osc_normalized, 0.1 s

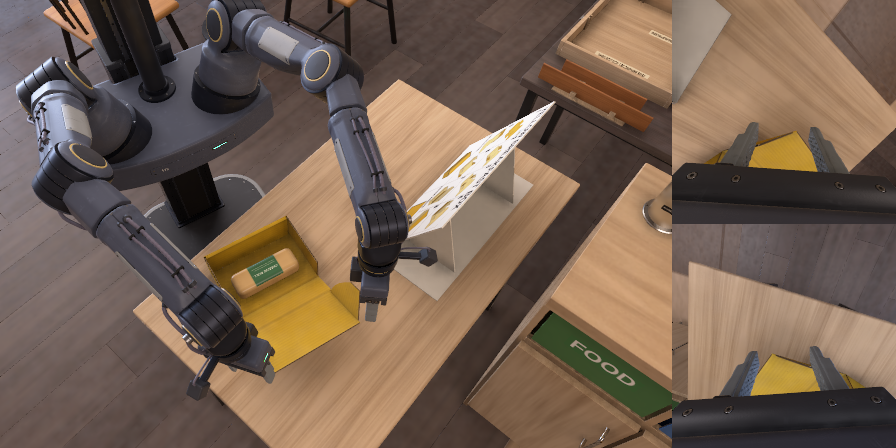R 706 -127 146, 11 9 -99, -79 -60 -14, 60. L 710 129 146, 11 -9 -99, 77 -63 14, 60. Base. Camera 1026 -155 1086, -45 29 -85, 54 84 0

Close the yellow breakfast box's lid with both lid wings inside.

[-0.003, -0.007, -0.116, 0.001, 0.001, -0.014, -0.10, -0.003, -0.008, -0.117, 0.000, 0.000, 0.000, -0.09, 0.000, 0.000, 0.000]
